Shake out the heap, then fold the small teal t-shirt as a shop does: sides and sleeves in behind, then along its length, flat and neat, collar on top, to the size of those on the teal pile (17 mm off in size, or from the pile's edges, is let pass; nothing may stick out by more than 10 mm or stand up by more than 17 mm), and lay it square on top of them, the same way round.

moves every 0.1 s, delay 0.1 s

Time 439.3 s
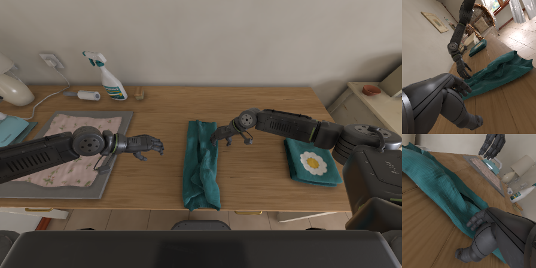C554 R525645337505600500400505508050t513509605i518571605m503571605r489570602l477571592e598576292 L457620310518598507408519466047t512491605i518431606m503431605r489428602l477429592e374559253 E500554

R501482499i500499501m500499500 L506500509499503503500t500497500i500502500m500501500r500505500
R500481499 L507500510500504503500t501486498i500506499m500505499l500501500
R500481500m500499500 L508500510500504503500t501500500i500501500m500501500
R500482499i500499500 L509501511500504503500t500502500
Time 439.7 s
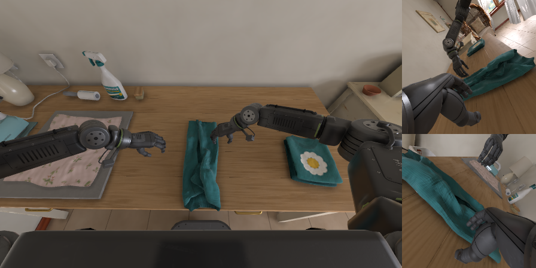C555 R525639337505600500400505508051t513508605i518571606m503571605r489571602l477573592e599572292 L459621313515599505406516469034t513482604i518436605m503435605r489434602l477432592e376561258 E500554

R501484499 L509502511500504503500
R500486498499500499500 L510502512499504504500i500499500
R498489497 L510502512499504504500
R497491494500500498500 L510503512499504504500
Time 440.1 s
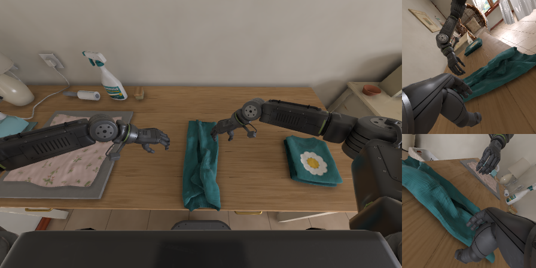C555 R525635337505600500400505508050t513508605i518571606m503571605r489571602l477573592e601570292 L461621317512599504405513473039t513487604i518435605m503434605r489434602l477432592e378563264 E500554

R495492490500501498500 L511504511500505504500e512503522
R493492486500501498500 L511504510500505504500e513502522
R490492482 L512505510500505504500e514501523
R488493479500501498500 L512505510499505505500e514503522
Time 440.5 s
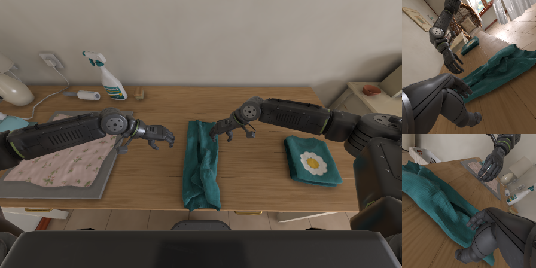C555 R523632335507600500401507508050t513508605i518571606m503571605r489571602l477573592e601568292 L464623321508600502403508478040t513487604i518434605m503434605r489434602l477432592e382564271 E500554

R486493475 L513506509499506505500
R485493473500501498500 L513506508499506505500
R484494470499501498500 L513507506500506504500
R483494469499501498500 L513508505500506504500
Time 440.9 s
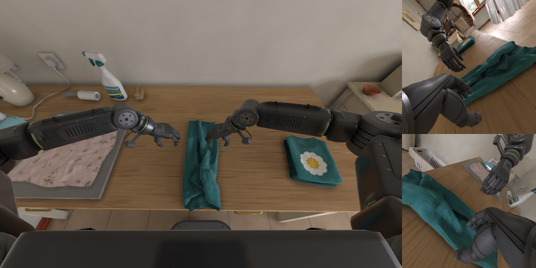C555 R518629326510600500401510510050t513508605i518571606m503571605r489571602l477573592e601566292 L469625324502600500401502485040t513487604i518434605m503434605r489434602l477432592e387565278 E500554

R482495468499501498500 L512508503500505505500
R482495469500501498500e493498506 L513508502499505505500
R483497470500501498500e491499507 L513509501499504504500
R484497471500501498500 L514510500
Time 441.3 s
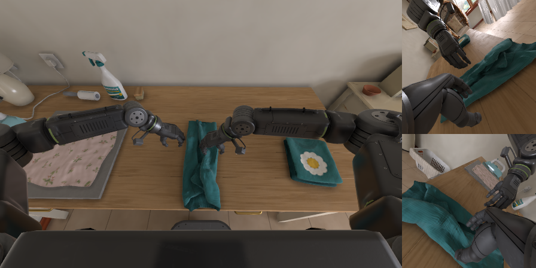C555 R512628316512599499401512511050t513508605i518571606m503571605r489571602l477573592e599566294 L473628326497600500400497491040t513487604i518434605m503434605r489434602l477432592e392567284 E500554

R485498473 L514512499
R486498475500501498500 L515513499
R488500478 L515514498
R489503480 L514515499
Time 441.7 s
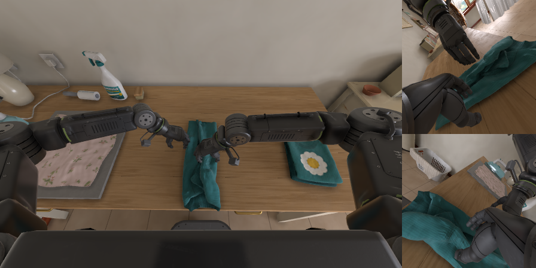C555 R508627308514599499402514512050t513508605i518571606m503571605r489571602l477573592e597566296 L477632326495600499400495493040t513487604i518434605m503434605r489434602l477432592e396569287 E500554

R490508483 L511515499
R491513484 L508515499
R493516486 L504515499
R495518489 L502514499
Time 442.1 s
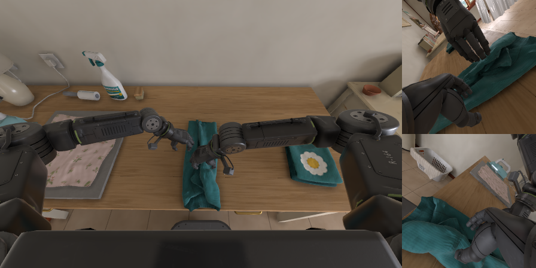C555 R504630302515599499402515512050t513508605i518571606m503571605r489571602l477573592e594569297 L481637326495600499400495493040t513487604i518434605m503434605r489434602l477432592e399572289 E500554

R497517492 L501513498
R499516494 L501512499
R500515496 L500512499
R501514497 L500511499e504503502
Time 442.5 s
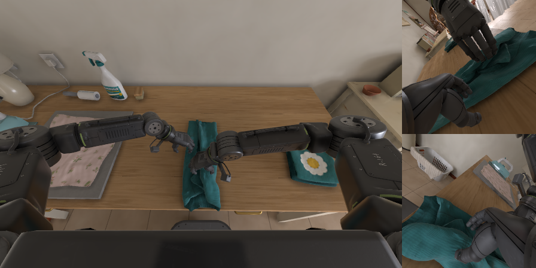C555 R503636300515599499402515512050t513508605i518571606m503571605r489571602l477573592e592573297 L481642326495600499400495493040t513487604i518434605m503434605r489434602l477432592e400574289 E500554

R501513498 L500510499
R501511499 L501509499
R501507499
hold
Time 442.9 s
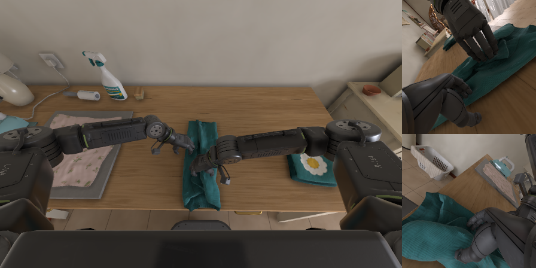C555 R503640299515599499402515512050t513508605i518571606m503571605r489571602l477573592e592576296 L481646326495600499400495493040t513487604i518434605m503434605r489434602l477432592e401575290 E500554

R500501499 L500500499
hold
R500500499
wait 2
R502499499
R504499499
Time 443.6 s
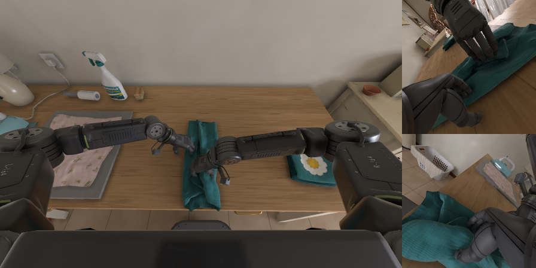C555 R503641299515599499402515512050t513508605i518571606m503571605r489571602l477573592e592577296 L481646326495600499400495493040t513487604i518434605m503434605r489434602l477432592e401576290 E500554

R506499499
R508500499499500500500
R510500499
R511500499
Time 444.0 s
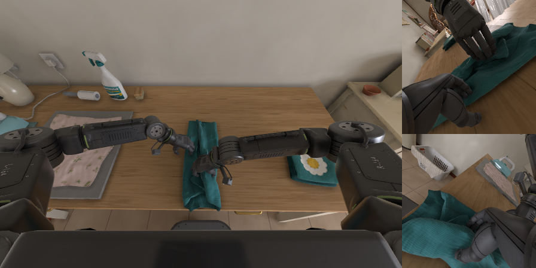C555 R505641299515599498402515512050t513508605i518571606m503571605r489571602l477573592e593576295 L481646326495600499400495493040t513487604i518434605m503434605r489434602l477432592e401576290 E500554

R512500499
R513500499
R514500499
R515500499
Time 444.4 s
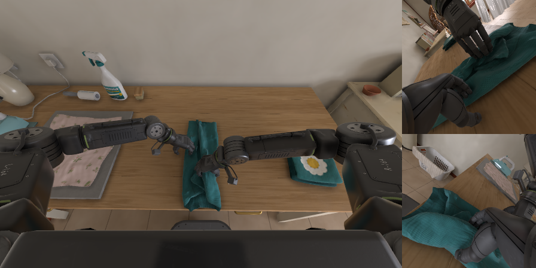C555 R509641299515599498402515512050t513508605i518571606m503571605r489571602l477573592e597575293 L481646326495600499400495493040t513487604i518434605m503434605r489434602l477432592e401576290 E500554

R515500499e512492494
R516500499
R516500499
R517501499
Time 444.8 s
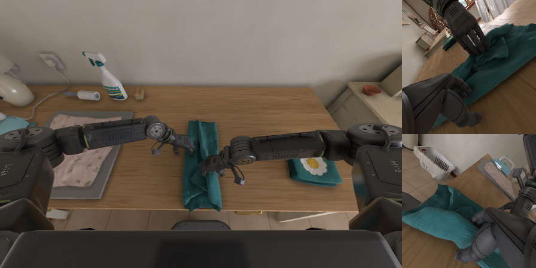C555 R514641299515599498402515512050t513508605i518571606m503571605r489571602l477573592e601573290 L481646326495600499400495493040t513487604i518434605m503434605r489434602l477432592e401576290 E500554

R517501499
R517501499
R516500499
R516500499
